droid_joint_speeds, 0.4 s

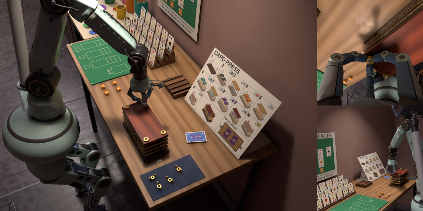R joints 29 7 122 8 42 126, 327 -184 124, 3 -1 -100, -94 -34 -2, 15, tips 0 -16 132, 14 7 132, -14 7 132. Torso joints 228. Base. Camera -50 -1092 1079, 32 63 -71, 89 -45 0

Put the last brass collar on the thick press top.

[0.00, 0.00, 0.02, 0.01, -0.04, -0.01, 1.00, 0.000, 0.000, 0.000, 0.000, 0.000, 0.000, 0.000, 0.000, 0.000, 0.000, 0.000, 0.000, 0.000]
